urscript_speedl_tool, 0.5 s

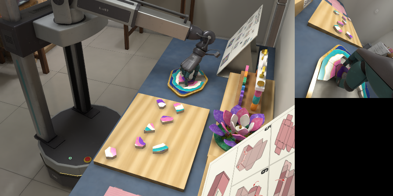R 218 856 1229, 0 100 0, -78 0 -63, 17, tips 15 21 122, 15 75 123, 7 32 70, -8 29 65, -17 31 57. Base. Camera 1682, 0 62 79, 100 0 0

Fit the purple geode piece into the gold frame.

speedl(in_tool([0.000, 0.000, 0.002, 0.00, 0.00, 0.00]), a=5)
rq_move(188)
set_thumb([0.000, -0.030, 0.004])
set_index([-0.002, 0.028, 0.002])
set_middle([0.000, 0.000, 0.000])
set_ring([0.001, -0.001, 0.002])
set_little([0.000, 0.000, 0.000])
set_base([0.000, 0.000, 0.000])
